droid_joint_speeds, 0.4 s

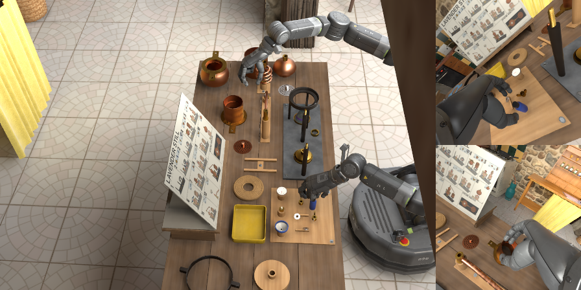R joints 122 32 -89 60 90 -66 35, 732 -195 232, 4 26 -96, 100 -2 3, 31, tips 15 24 125, 24 69 125, 6 70 126, -10 40 66, -21 39 59. L joints 113 66 -91 109 73 -63 37, 573 288 94, 3 -1 -100, -98 18 -4, 48, tips 15 -15 124, 24 -78 125, 7 -78 125, -10 -40 66, -22 -40 59. Torso joints 133. Base. Camera 942 1357 1636, -2 -66 -75, -99 10 -5

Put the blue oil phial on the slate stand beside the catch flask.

[0.00, 0.00, 0.00, 0.00, 0.00, 0.00, 0.00, 0.68, 0.000, 0.000, 0.000, 0.000, 0.000, 0.000, 0.000, 0.000, 0.000, 0.000, 0.000, 0.000, 0.000, 0.000, 0.000, -0.15, 0.01, -0.04, 0.02, -0.15, 0.14, 0.07, 0.66, 0.000, -0.014, 0.000, 0.000, 0.016, 0.000, 0.000, 0.015, 0.000, 0.000, 0.000, 0.000, 0.000, 0.000, 0.000, 0.000, 0.000, 0.000, 0.000]
